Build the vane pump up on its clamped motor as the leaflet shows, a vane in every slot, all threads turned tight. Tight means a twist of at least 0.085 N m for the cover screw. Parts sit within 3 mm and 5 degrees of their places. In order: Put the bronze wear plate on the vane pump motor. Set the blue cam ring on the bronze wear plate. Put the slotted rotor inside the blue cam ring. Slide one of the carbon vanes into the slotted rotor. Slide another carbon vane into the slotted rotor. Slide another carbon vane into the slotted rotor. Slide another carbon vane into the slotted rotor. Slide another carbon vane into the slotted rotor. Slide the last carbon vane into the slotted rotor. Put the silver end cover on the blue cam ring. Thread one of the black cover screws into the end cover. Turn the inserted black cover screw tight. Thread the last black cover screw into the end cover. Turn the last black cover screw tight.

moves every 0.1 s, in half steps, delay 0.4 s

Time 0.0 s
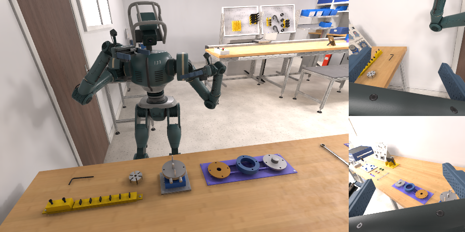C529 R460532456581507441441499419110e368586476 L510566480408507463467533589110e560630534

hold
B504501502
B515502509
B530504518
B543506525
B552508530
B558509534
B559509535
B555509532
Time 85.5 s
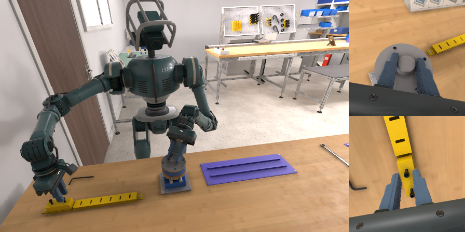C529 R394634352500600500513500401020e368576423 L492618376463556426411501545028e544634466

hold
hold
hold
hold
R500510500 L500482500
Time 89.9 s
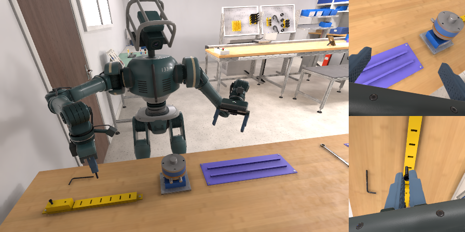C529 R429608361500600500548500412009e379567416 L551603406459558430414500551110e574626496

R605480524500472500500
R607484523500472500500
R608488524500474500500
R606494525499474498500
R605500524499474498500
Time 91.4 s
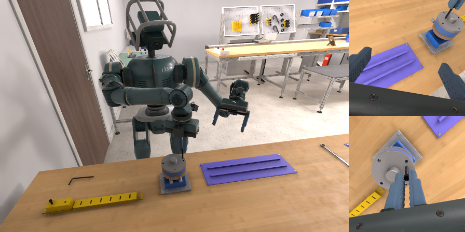C529 R503607379500600500593500464009e437562414 L551603406459558430414500551110e574626496

R502504503
R504508507
R504510507
R502508503
R498508501
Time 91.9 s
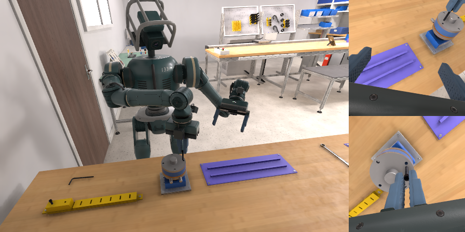C529 R503608379500600500594500465009e437563414 L551603406459558430414500551110e574626496

R497508499
hold
hold
hold
R500504500500496500500
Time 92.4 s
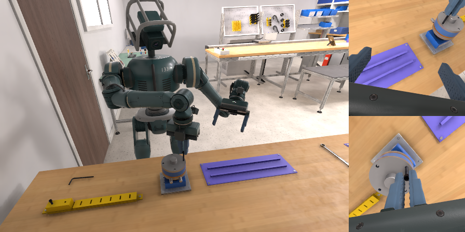C529 R503610380500600500594500465009e437564414 L551603406459558430414500551110e574626496

R500508500500490500500
R500510500500486500500
R500510500500486500500
R500510500500486500500
R500510500500486500500
R499510498500486500500
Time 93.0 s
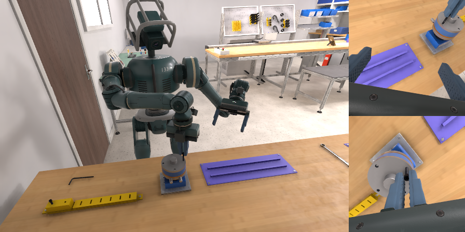C529 R503612380500600500595500469009e436565414 L551603406459558430414500551110e574626496

R499510498500486500500
R499510498500488500500
R500510500498484501500
R500506500498456501500
R500504500500424500500
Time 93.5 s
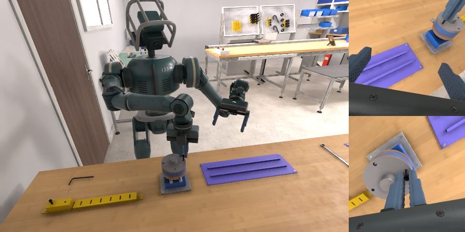C529 R503614380500600500598500482009e436566414 L551603406459558430414500551110e574626496

R500504500500408500500
R500504500500408500500
R500504500500406500500
R500504500500414500500
R500508500500446500500
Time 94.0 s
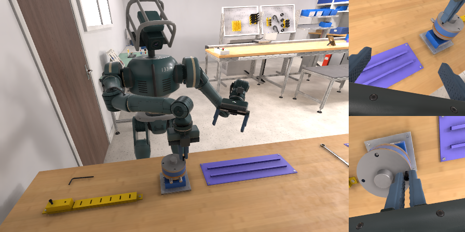C529 R503616380500600500597500524009e436567414 L551603406459558430414500551110e574626496

R500510500500486500500
R500508500500542500500
R500504500500588500500
R500502500500608500500
R499502498500612500500
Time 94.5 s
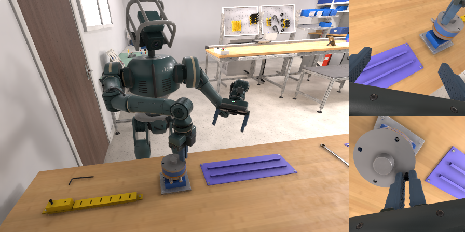C529 R503618380500600500561500579009e436567414 L551603406459558430414500551110e574626496

R499502498500610500500
R499502498500610500500e503512501
R499502498500610500500
R499502498500610500500
R499502498500612500500
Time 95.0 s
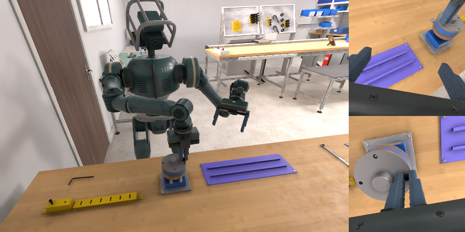C529 R503619380500600500600500508009e436568414 L551603406459558430414500551110e574626496

R499502498500614500500
R499502498500610500500
R499502498500612500500
R499502498500610500500
R499502498500610500500
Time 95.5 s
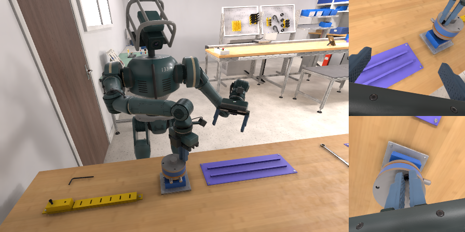C529 R503619380500600500558500419009e436570414 L551603406459558430414500551110e574626496

R500502500500610500500
R500502500500610500500
R500502500500610500500
R500502500500612500500
R500502500500612500500
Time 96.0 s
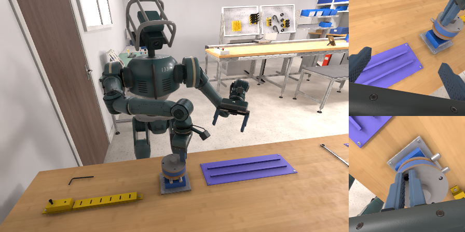C529 R503619380500600500460500408009e436570414 L551603406459558430414500551110e574626496

R500502500500610500500
R500502500500610500500
R500502500500610500500
R500502500500610500500e501512502
R500502500500610500500
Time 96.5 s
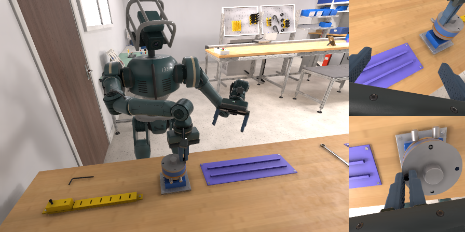C529 R503619380500600500401500488009e436571414 L551603406459558430414500551110e574626496

R500502500500612500500
R500502500500612500500
R500502500500610500500
R500502500500602500500
R500502500500570500500
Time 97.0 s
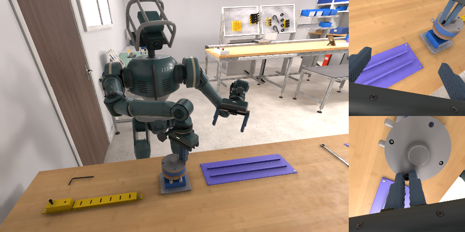C529 R503619380500600500438500579009e437573414 L551603406459558430414500551110e574626496

R500502500500534500510
R500502500500512500508
hold
hold
hold
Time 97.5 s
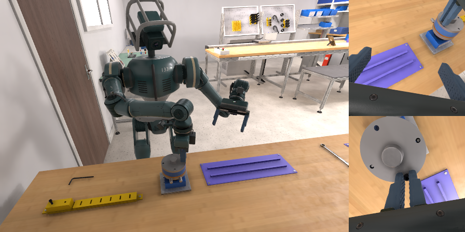C529 R503619380500600500517500599009e437574414 L551603406459558430414501551110e574626496

hold
R500500500500452500500
R500500500500406500500
R500500500500390500500
R502500499500390500500
R500500500500390500500
R500500500500388500500
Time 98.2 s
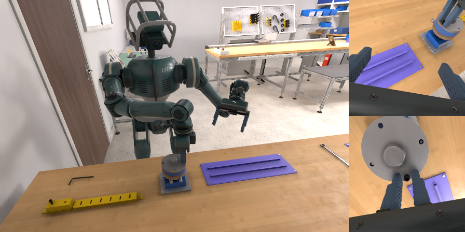C529 R503619380500600500495500600017e437574414 L551603406459558430414500551110e574626496

R500498500500388500500
R500498500500388500500
R500500500500388500500
R500500500500390500500
R502500499500388500500
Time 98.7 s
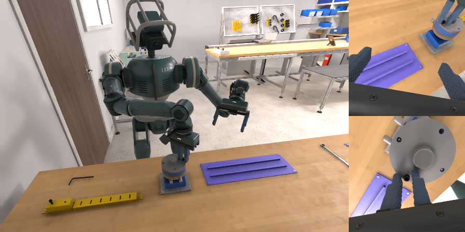C529 R503619380500600500412500547017e437572414 L551603406459558430414500551110e574626496

R500500500500386500500
R500500500500388500500
R500500500500388500500
R500500500500388500500
R500500500500388500500e500504500
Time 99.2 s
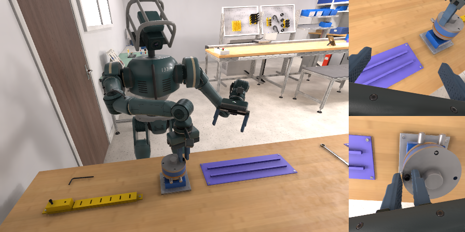C529 R503619380500600500414500448017e437570414 L551603406459558430414500551110e574626496

R499500498500388500500
R500500500500388500500
R500500500500388500500
R500500500500388500500
R500500500500390500500
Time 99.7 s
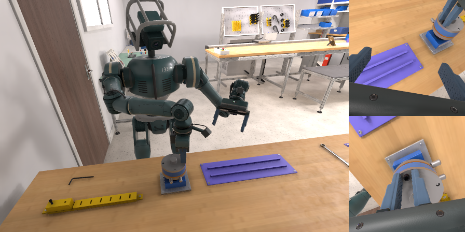C529 R503619380500600500501500400017e436570414 L551603406459558430414500551110e574626496

R500500500500388500500
R500500500500388500500
R500500500501388502500
R500498500501388502500
R500498500500386500500
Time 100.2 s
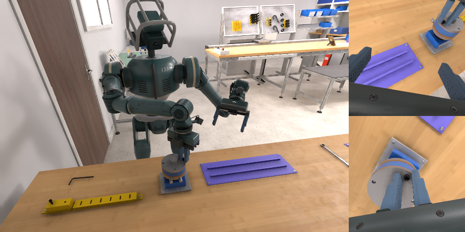C529 R503619380500600500587500451017e436569414 L551603406459558430414500551110e574626496

R500500500500388500500
R500500500500396500500
R502500499500436500500
R500500500500476500500
hold
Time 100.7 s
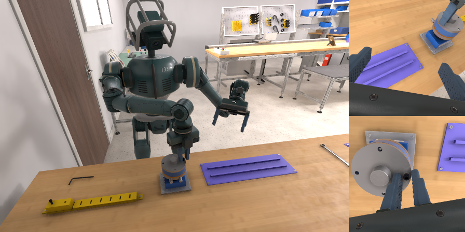C529 R503619380500600500586500551017e436568414 L551603406459558430414500551110e574626496

R500500500500500500483
hold
hold
hold
R500500500500508500500
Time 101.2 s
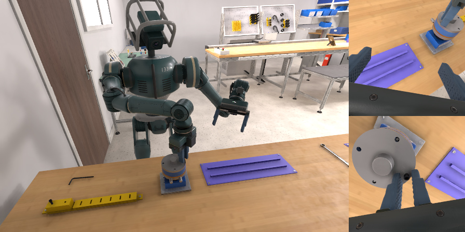C529 R503619380500600500560500580017e436568414 L551603406459558430414500551110e574626496

R500500500500546500500
R500500500500586500500
R500500500500606500500
R500500500500610500500e498508501
R500500500500610500500
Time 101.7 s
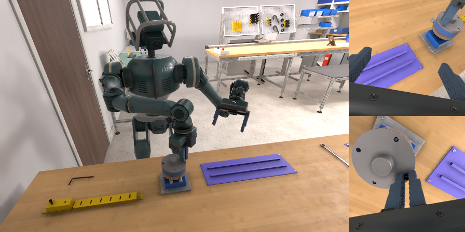C529 R503619380500600500565500576008e436568414 L551603406459558430414500551110e574626496

R501500502500612500500
R501500502500612500500
R501500502500612500500
R503500501500610500500
R503500501500612500500
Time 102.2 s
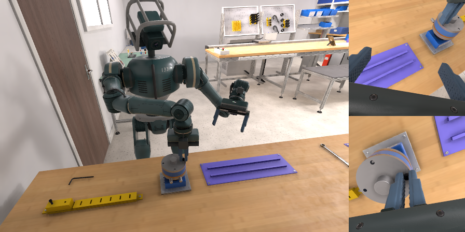C529 R503619380500600500599500488008e436569414 L551603406459558430414500551110e574626496

R503500501499610498500
R503500501499612498500
R503500501499610498500
R502500499500610500500
R502500499500612500500e504512502
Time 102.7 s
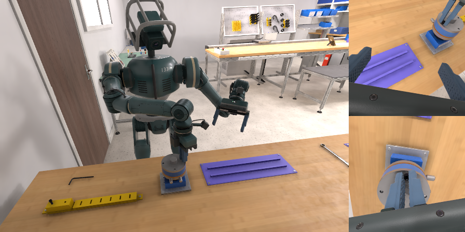C529 R503619380499600500540501408008e437569414 L551603406459558430414501551110e574626496

R502500499499612498500
R502500499499610498500
R502500499500612500500
R502500499500612500500
R502500499498610501500
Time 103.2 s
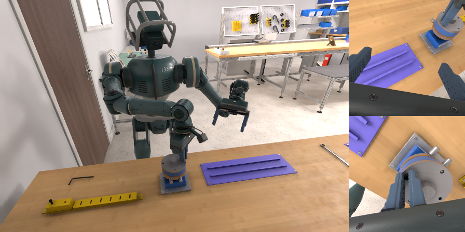C529 R503619380500600501442500419008e437570414 L551603406459558430414500551110e574626496

R502500499498612501500
R502500499500612500500
R501500497499612498500
R501500497499612498500
R501500497500610500500
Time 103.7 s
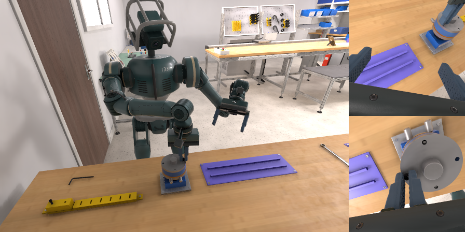C529 R503619380500600500400499507008e437572414 L551603406459558430414500551110e574626496

R499500498500610500500
R500500500500610500500
R500500500500606500500
R500500500500572500500
R500500500500534500510
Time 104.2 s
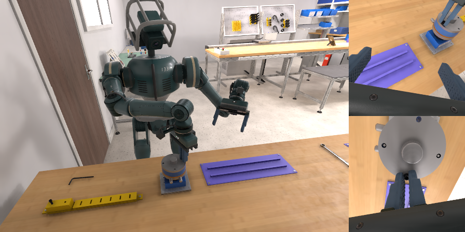C529 R504619380500600500455500589008e437573414 L551603406459558430414500551110e574626496

R500500500500512500509
hold
hold
hold
hold
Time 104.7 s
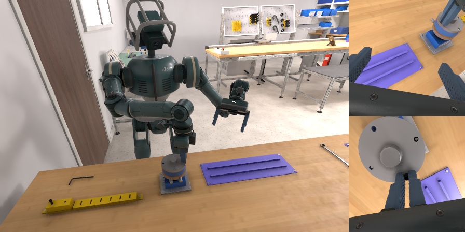C529 R504619380500600500519500598008e437573414 L551603406459558430414500551110e574626496

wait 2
R500500500500454500500
R500500500500408500500
R499500498500388500500
R499500498500388500500
R500500500500388500500
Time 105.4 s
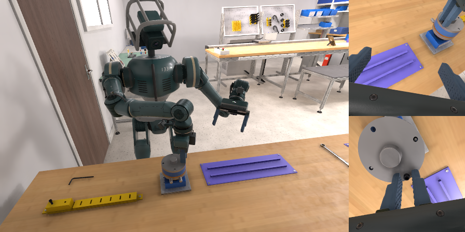C529 R504619380500600500516500599017e437574414 L551603406459558430414500551110e574626496

R500500500498388501500
R500500500500388500500
R500500500500386500500
R500500500500388500500
R500500500500388500500
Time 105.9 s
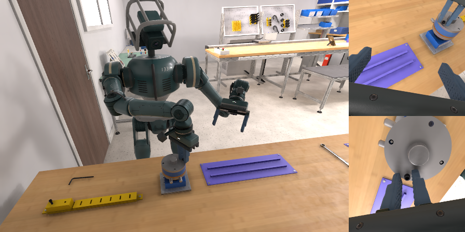C529 R503619380500600500424500565017e437572414 L551603406459558430414500551110e574626496

R500500500500388500500e500504500
R500500500500388500500
R501500502500388500500
R500500500500386500500
R500500500500388500500
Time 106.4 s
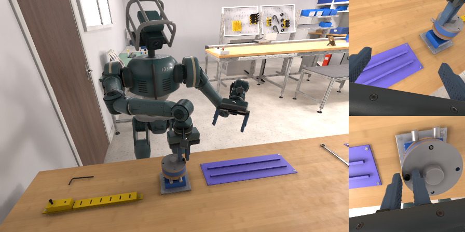C529 R503619380500600500405500468017e437570414 L551603406459558430414500551110e574626496

R500500500500390500500
R500500500500388500500
R500500500500388500500
R500500500500388500500
R500500500500390500500
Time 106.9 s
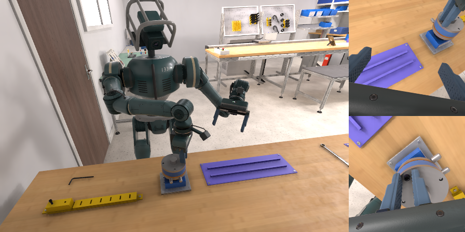C529 R504619380500600500480500402017e436570414 L551603406459558430414500551110e574626496

R499500498500390500500
R499500498500388500500
R500500500500386500500
R500500500500388500500
R500500500501388502500
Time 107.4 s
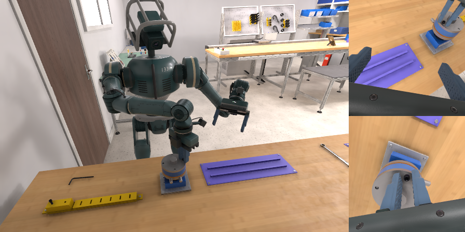C529 R504619380500600500574500433017e436569414 L551603406459558430414500551110e574626496

R500500500499388503500
R501500502500390500500
R500500500500396500500
R499500498500432500500
hold
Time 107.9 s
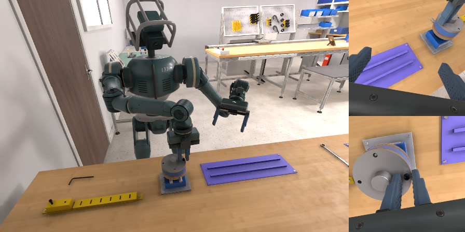C529 R503619380500600500595500531017e436568414 L551603406459558430414500551110e574626496

hold
R500498500500500500483
hold
hold
R500500500
